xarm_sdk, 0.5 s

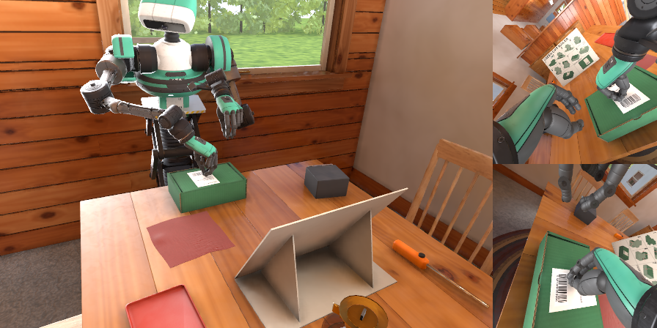R 596 7 88, 2 -1 -100, 33 95 0, 0, tips 15 44 124, 23 51 125, 5 49 125, -10 43 56, -22 42 51. L 529 105 191, 21 2 -98, -97 -12 -21, 18, tips 15 -30 125, 23 -63 125, 6 -63 125, -10 -40 66, -22 -39 59. Base. Camera 1580 -227 607, -84 33 -44, 35 94 4
right.set_servo_cartesian([596.2, 7.4, 88.0, -179.8, 1.3, 161.0])
right.set_gripper_position(0)
right.move_thumb(14.9, 44.0, 123.6)
right.move_index(23.0, 50.7, 124.9)
right.move_middle(5.4, 49.0, 124.9)
right.move_ring(-10.2, 42.8, 55.9)
right.move_little(-22.1, 42.1, 51.0)
left.set_servo_cartesian([529.2, 105.4, 191.2, -167.9, -0.4, -83.0])
left.set_gripper_position(155)
left.move_thumb(15.2, -30.4, 124.5)
left.move_index(23.5, -63.2, 124.9)
left.move_middle(6.4, -62.8, 125.5)
left.move_ring(-10.1, -40.1, 65.8)
left.move_little(-21.8, -38.9, 59.3)
base.move(0.0, 0.0, 0.0)

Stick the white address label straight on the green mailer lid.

right.set_servo_cartesian([584.1, -24.4, 85.2, -179.7, 0.8, 161.1])
right.move_thumb(16.7, 56.4, 118.8)
right.move_index(22.2, 45.9, 122.8)
right.move_middle(5.2, 43.3, 121.9)
right.move_ring(-10.7, 43.2, 56.2)
right.move_little(-21.7, 42.0, 51.6)
left.set_servo_cartesian([528.9, 105.1, 191.0, -168.0, -0.3, -83.0])
left.set_gripper_position(158)
left.move_thumb(15.1, -30.5, 124.5)
left.move_middle(6.5, -62.9, 125.6)
left.move_ring(-10.1, -40.1, 65.9)
left.move_little(-21.1, -39.7, 58.5)
base.move(-0.1, -0.1, 0.0)
